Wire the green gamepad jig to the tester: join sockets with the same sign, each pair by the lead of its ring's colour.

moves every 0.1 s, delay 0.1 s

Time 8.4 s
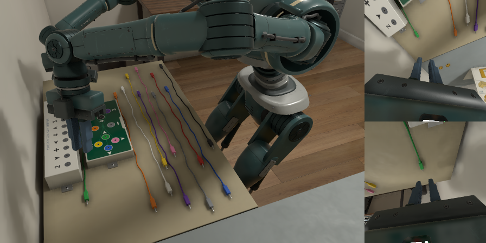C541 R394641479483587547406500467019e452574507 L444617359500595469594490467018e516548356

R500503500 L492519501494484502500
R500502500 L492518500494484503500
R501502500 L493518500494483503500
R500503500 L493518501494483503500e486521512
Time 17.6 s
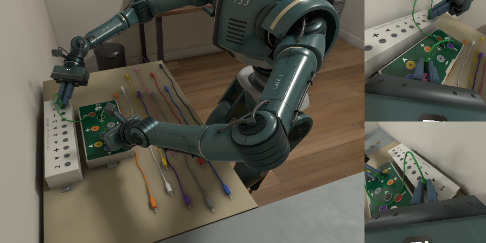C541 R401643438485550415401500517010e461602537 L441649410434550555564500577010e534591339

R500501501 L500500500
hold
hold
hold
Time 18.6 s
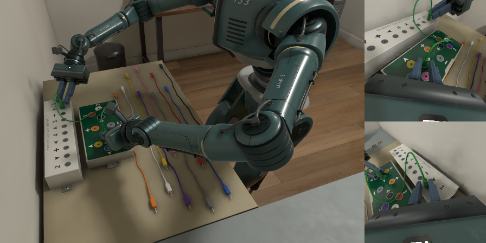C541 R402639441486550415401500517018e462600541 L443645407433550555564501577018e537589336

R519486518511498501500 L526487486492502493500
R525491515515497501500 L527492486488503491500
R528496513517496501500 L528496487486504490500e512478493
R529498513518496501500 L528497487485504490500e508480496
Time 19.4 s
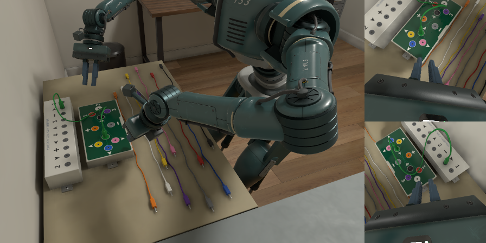C541 R425634454489584447401490504018e462580551 L468640395457584533573510568018e547572331

R529497513518496501500e496482495 L529498486485504489500
R530499513519496501500 L529498485485504489500
R530499514519496501500 L529498485485503489500
R530499514518496501500 L529498486485503489500
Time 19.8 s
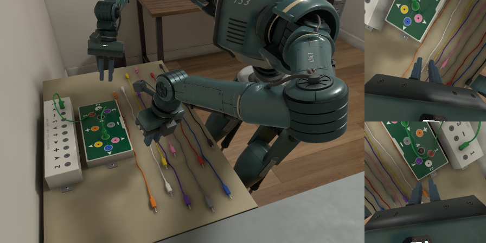C541 R438633461489596473401487496018e461574549 L481639388473595514578513561018e548567331

R530500515518496501500 L530498486485504489500
R530501514518496501500 L530499485486504489500
R531502514519496501500 L530500484485504489500
R532503514518496501500 L531500485485504489500
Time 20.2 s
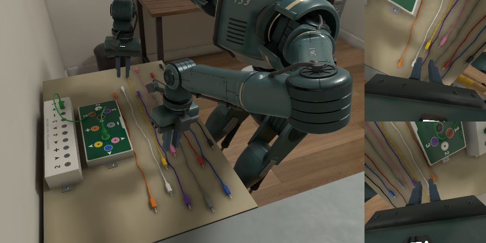C541 R452634467487599499402487486018e458570542 L494639382490599492584513553018e548563332

R532504515518497501500 L531500485485503489500e494491503
R532504515518497501500 L531500484485503489500e494492503
R533504515519496501500e492494469 L532501484485504489500e493495503
R533505515519496501500e492496466 L532501484485504489500e493497502
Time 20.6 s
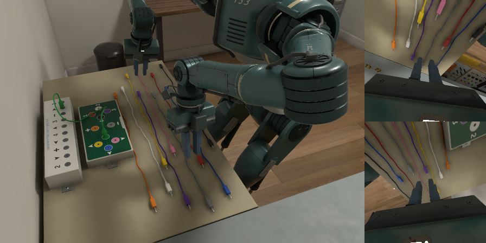C541 R464635473485596522403489479018e455568534 L507639376503596473588511547018e547561333

R533505515518496501500e494498463 L531501484485503489500e491498502
R532505515518497501500e496493458 L531502484485503489500e489500504
R530507515518497501500e499488451 L529504485485504489500e486502505
R525514512518497501500e502494449 L525510487486504490500e478507508
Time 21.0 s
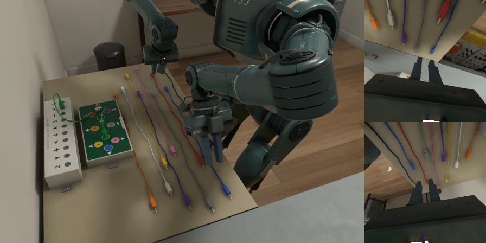C541 R480638481480584550405494470018e453564511 L522640368517584449592505539018e541561335

R519520510517497501500e503511453 L519517489486503490500
R510523507514497500500e503521466 L510521494489502492500
R503523503509498500500 L503521498492502494500
R500514501504499500500 L501513499
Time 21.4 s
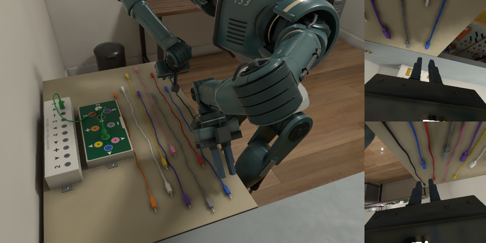C541 R484647484476571566406500466018e454571495 L527648365524571434594500535018e529568340

hold
L500500501500500500500
L500500501
hold
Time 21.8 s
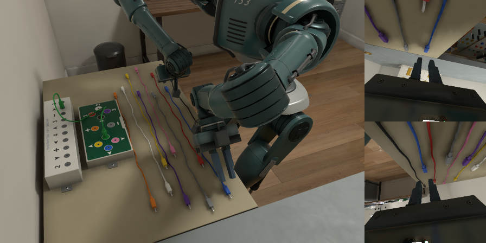C541 R485648484476571567406500466018e454572495 L527650365525571434594500535018e528569340

R500501499 L500501499
R499505498 L500505499
R498511496 L500511498500501500500
R499515497 L499515498
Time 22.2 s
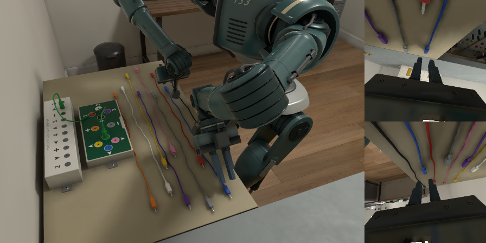C541 R484651483476571566406500466018e454573494 L527652364524571433594500534018e527570340

R500516498 L499516499
R500514499 L499514500
R500511500 L500511500
R500506500 L500507500
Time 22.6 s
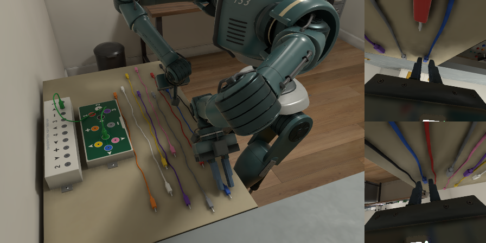C541 R484657483476571567406501466018e455578492 L527658364524571433594500534018e526574341

R500503500
L500502500
hold
R500500500500500500482 L500502500501500500482
hold
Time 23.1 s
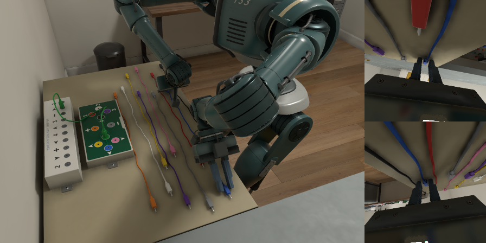C541 R484658483476571566406500466018e455578492 L527659364524570433594500534018e525575342

hold
R500500500
hold
hold
R500489496497502500500 L501491503503499501500
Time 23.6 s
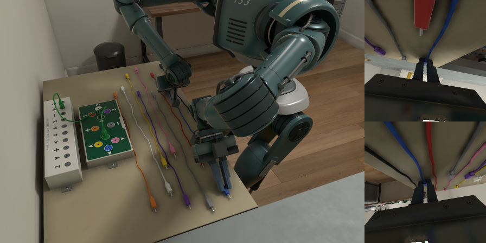C541 R484658483476571566406500466010e455578492 L526659364523571433594501534010e525575342

R500478492493504501500 L498480507507499503500
R498474488489505501500 L487473508510498506500
R493474483486506501500 L477471507512497507500
R488477479484507501500 L470474507514497508500
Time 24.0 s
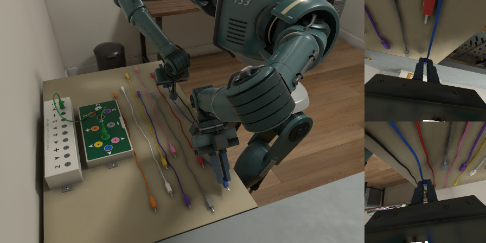C541 R483649478479579558404495472010e453569499 L523650366520579442593503536010e535565337

R487480479483508502500 L468477506515497508500
R486482479483507502500 L466478505515497508500e522486493
R486482479483507502500 L466478505514497508500e518488495
R485482478483507501500 L466478506514497509500e516492496
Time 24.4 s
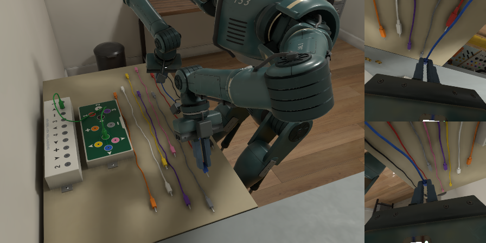C541 R478641470482590541402488483010e453563508 L510640369513591460591505541010e543560334

R485482478483507501500 L467479506514497509500
R485482477483507502500 L466479506514497508500
R485483476483507502500 L464480507514497508500
R485484475484507501500 L462481508514497509500
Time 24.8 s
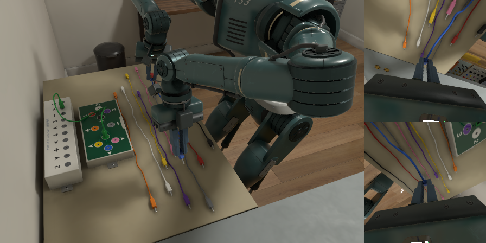C541 R471631459483597515401483499010e454559519 L493629372501599484588507547010e548558333

R485485473484508501500 L461482509515497509500
R484487470483508502500 L459484511515497508500
R484489468483507502500 L457487512514497508500e487500504
R484491466483507502500 L454489514514497509500e483501506
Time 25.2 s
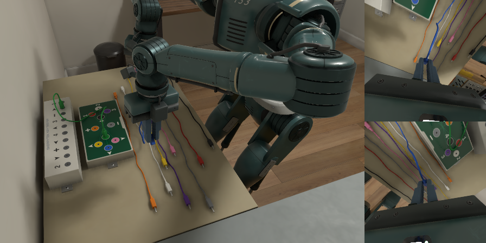C541 R465626448482598495402483513010e454560522 L478622376490599503585507551010e546558333

R484493464483507502500 L452491516514497509500e480504507
R484496461483506502500 L451495517513497509500
R484499459484506501500e498507485 L449498519513497508500
R485502458485506501500e498508481 L449502520513497508500
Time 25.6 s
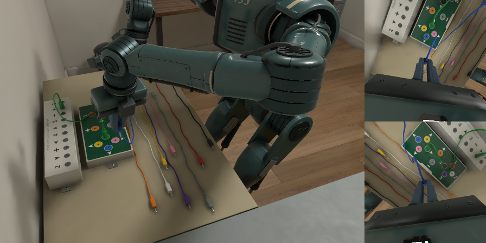C541 R458622432478593472405485527010e453563520 L457618382477595523582506557010e537560337

R486504458486506502500e498513478 L450505521512497507500
R486506458487506502500 L450506521511498507500
R486507458487506501500 L450507521510498507500
R487510461487505501500 L452511520511497507500
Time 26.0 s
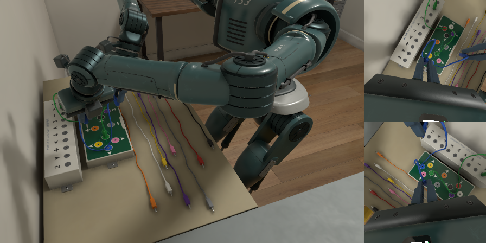C541 R452624413473585455408491539010e452568511 L434619392467586539580503560010e523567344

R489516466487505502500 L457517519511497507500
R493527476489505501500 L471527513509498506500
R496536486491504501500 L485536507507499505500
R499534494493502501500 L495534503505499503500
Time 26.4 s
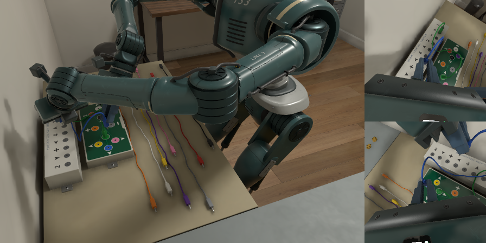C541 R447633398467574442412498548010e453582503 L416628399457574551577501564010e512582353

R500526499496501501500e502518502 L499527502503499502500
R500514501498501500500 L500514501
hold
hold
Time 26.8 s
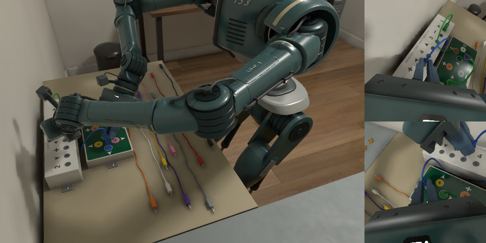C541 R446642397466571438413501549010e454588503 L415638400454571554576500565010e513587354

L501500500
hold
hold
R498502502 L500501500
R496503503 L500502500
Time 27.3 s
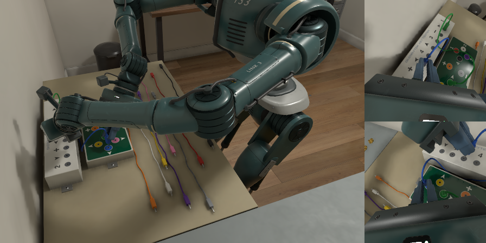C541 R446642397466571438413501549010e454588503 L415638400454571554576500565010e513587354

R497503502 L500503500
R499503500 L500503500
R500504500 L500503500
R501504500 L500504500
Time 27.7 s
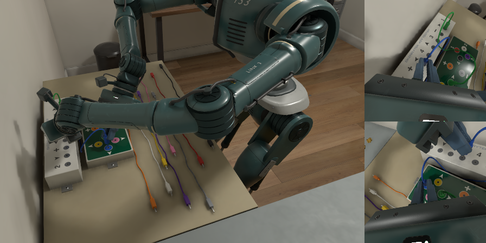C541 R445644398466571438413501549010e454589504 L415639400454571554576500565010e513588354

R500505500 L500505500
R500506501 L500505500
L500504500
hold
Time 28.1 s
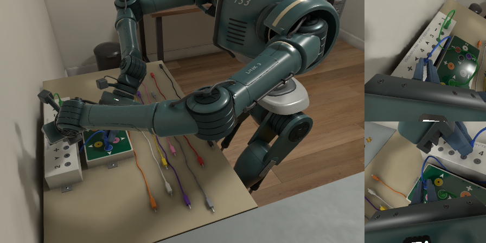C541 R445645397465570437413501549010e454590504 L415640400454570554576500565010e513588354

hold
R501508502502500499500 L501508499499500499500
R501514502503500499500 L502514499
R502517503 L502518498498500498500
R502519504503500498500 L502519498
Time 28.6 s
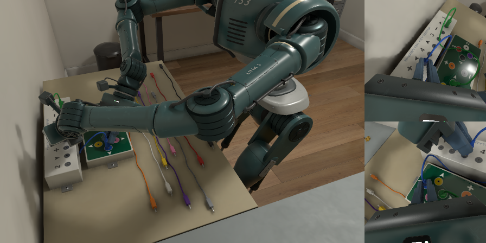C541 R445647397465570438413500549010e454591504 L415642400453570554576501565010e513590355

R502521504504500497500 L502522498
R502520504 L502520497497500496500
R502521504 L502521497497500496500
R502520504 L502520497
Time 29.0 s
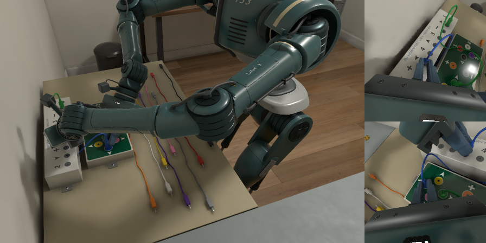C541 R445648397464569437413500549010e455592504 L415643400453570554576501565010e512590355

R502516503 L502516498498500497500
R501510502504500497500 L501510499
R500504501503500498500e499494498 L501504500499500498500
R500499501501500498500e499493499 L500499500500500499500
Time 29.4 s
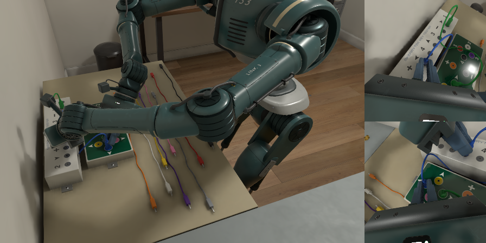C541 R445648397465570438413500549010e454592504 L415643400453570554576501565010e513590355

R500497500 L500497500
hold
hold
R500498500500500501510 L500499500500500500510
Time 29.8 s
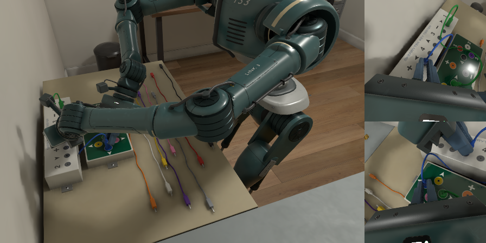C541 R445648397466571438413501549010e454590503 L415643400454571554576500565010e513589355

R500499500500500501508 L500500500500500500508
R501501501
hold
hold
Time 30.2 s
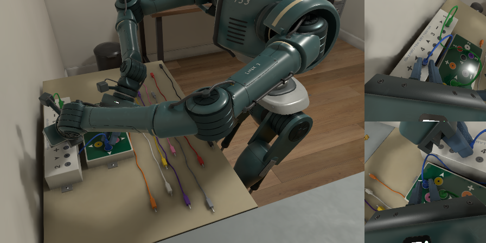C541 R445648397465571438413500549018e454590503 L415643400454571554576500565018e512589355

hold
hold
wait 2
R503490505 L505491495
R506481512 L510481491
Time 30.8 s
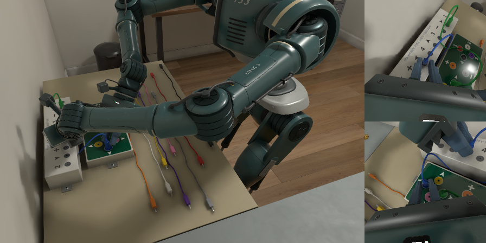C541 R446646398465571438413500549018e454590504 L416642399454571554576500565018e513589354

R506478522504499499500 L516478491496501498500
R506481531509496499500 L521481494492502495500
R504485538513494499500e496467521 L523485498489503493500e504469493
R503490543517493498500 L526490501487503492500
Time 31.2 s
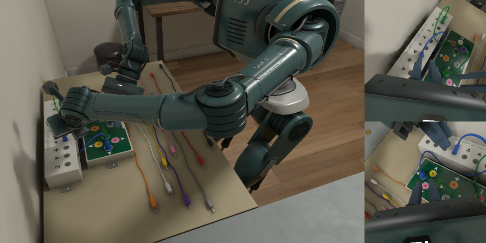C541 R448638411469578446410495544018e452579513 L424633397460579547578502563018e517578348

R502492545518493498500 L527491502486503491500
R502492545518493498500 L528491502485503491500
R501492545518492498500 L528492502485503491500
R501492546518492498500 L528492502485503491500
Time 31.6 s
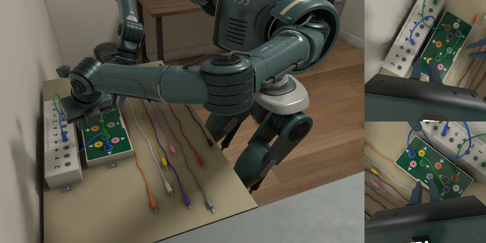C541 R449634431476591465406487532018e453568523 L437629397473592529581506559018e518566348

R502493546518493498500 L528493502485503491500
R502495547519493498500e505483516 L528495502485503491500
R501496547519492498500e506483515 L528497502486503491500
R501497548518492498500 L529498502486503491500
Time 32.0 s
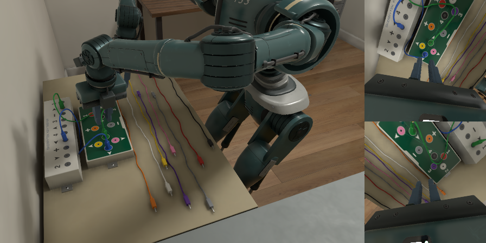C541 R450631452481598489403483517018e455561531 L449627398486599508584508553018e517557351

R501499549518493498500 L529500502485503491500
R501500550518493498500 L529502502485503491500
R501502550518493498500 L530504502485503490500e491486516
R501504550518492499500 L530506502485503490500
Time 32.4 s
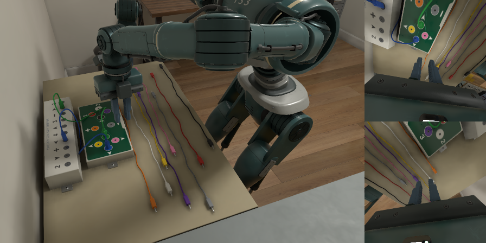C541 R450631473484598513401483501018e458559539 L462628399500599485587507548018e514551357

R501505551518492499500 L530509502486503491500
R501507552518493498500e507499515 L531512502486503491500
R501508551518493498500e507500515 L531513502485503491500
R500509551518493499500e507502515 L531513502485503491500
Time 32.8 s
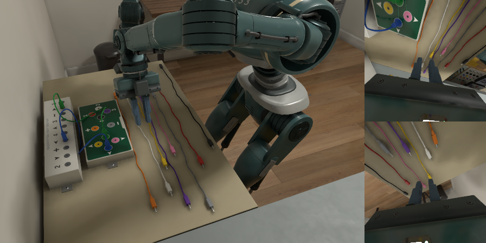C541 R451634496483591537402487486018e462559546 L476633400512592463590506542018e509549365

R500510552518493499500 L530514503486503491500
R500511550518493498500 L528516503486503492500
R501517541517493498500 L524521501486503492500
R501523530516493499500 L519526500486503492500
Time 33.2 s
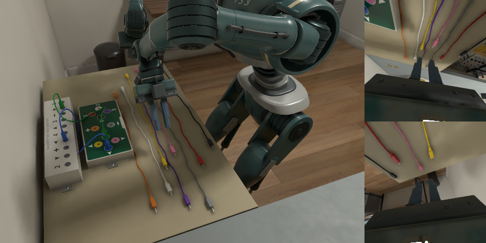C541 R451639517480579558404495473018e464562552 L488640401520580443593503537018e502553375

R500525516513494499500 L511527500489502493500
R499523505509496499500 L504523500493501495500
R500514500 L500514499
hold
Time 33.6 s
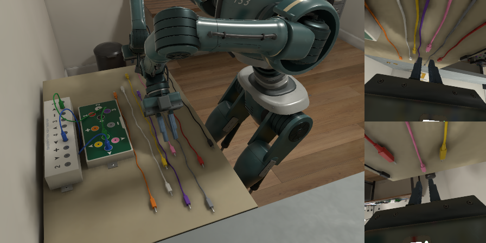C541 R451649521477570567406501467018e460567545 L491650400525571434594500535018e497562383

L500500500500500500500
R500500500
R500501500 L500501500
R500505498 L501505501500501500500
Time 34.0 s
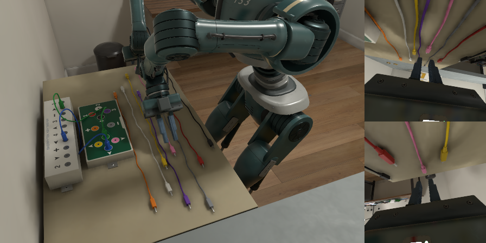C541 R451649521477571567406501467018e460567546 L491650400525571434594500535018e496562383

R500510496500501500500 L502510502500502500500
R500514497 L502514502
R500516498 L501516501
R500514499e498512497 L500514500
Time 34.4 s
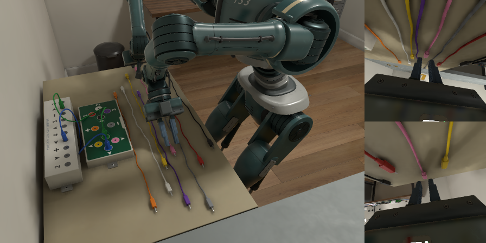C541 R451654520478571567405501468018e458570542 L492656401524571433594500534018e495566384

R500511500e500513501 L500511500
R500507501e501508503 L500507500
R500503500 Le499500504
hold
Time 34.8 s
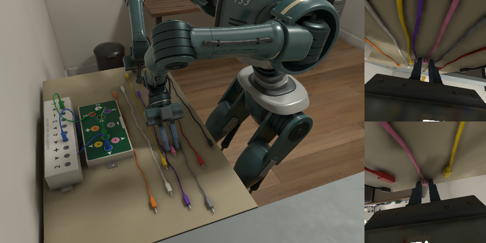C541 R451657520478571567405501468018e458574543 L492658401524570433594500534018e495568386

L500502500
hold
R500501500500500500482 L500502500500501500482
hold
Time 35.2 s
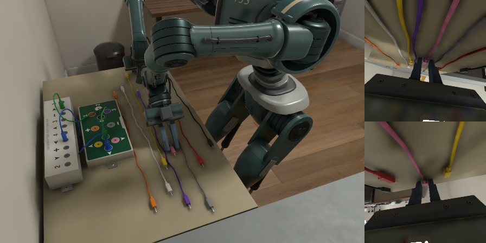C541 R451657520477571567405500468013e458574542 L492658401523570433594500533016e495568386

L501502500501500500500
hold
hold
hold
R502490498497501499500 L499491503503499501500
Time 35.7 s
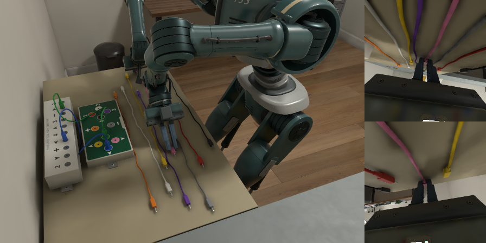C541 R450657520477571567405500468010e458574542 L492658401523570433594501533010e495568386

R503479492494502499500 L497480505506498503500
R501472480490503499500 L490471502509497506500
R500471468486504499500 L482468499512496508500
R500473459484504499500 L476469496514495509500
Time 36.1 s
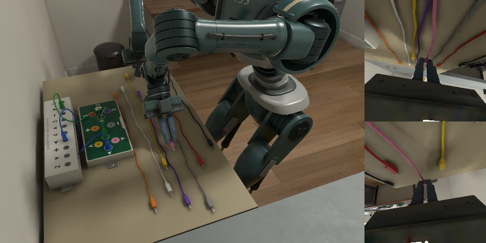C541 R451648514480579559404498471010e460568547 L488649402520579441593503536010e499557378

R499475455483504499500 L473470493514495510500
R499476453483504498500 L471471492514496510500
R499476453483505498500 L471472492514496510500
R499477453483505499500 L471473492514495510500
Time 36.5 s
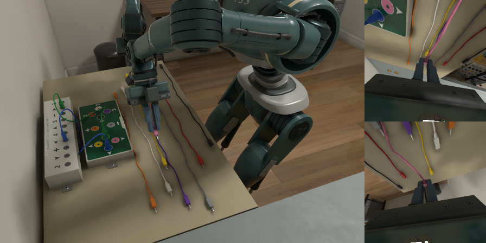C541 R451637494485591538403493478010e459563544 L476636399511592461590508544010e509549364

R499479453482504499500e498490490 L471474492514495510500
R498481453482504499500e497494488 L471477492514496510500
R498483452482505499500e496498489 L470480492514496510500
R499487453483505498500e495501487 L470484493514495510500
